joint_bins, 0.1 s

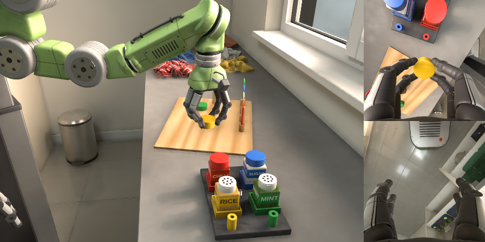R joints -23 -42 94 66 75 -164 8, 383 -68 137, 0 0 -100, 0 100 0, 126, tips 18 -74 147, 18 74 147, -18 74 147, -18 -74 147. L joints 47 -22 91 46 67 -157 93, 351 489 144, -1 0 -100, -31 -95 0, 27, tips 19 21 146, 18 -21 146, -18 -20 146, -18 20 146. Torso joints 740. Base. Camera 869 -15 508, -69 56 -46, 64 77 -2

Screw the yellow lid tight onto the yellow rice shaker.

128 128 128 128 128 128 128 255 128 128 128 128 128 128 128 128 128 128 128 128 116 135 128 117 119 138 155 24 128 128 128 128 128 128 128 128 128 128 128 128 128 128 128 128
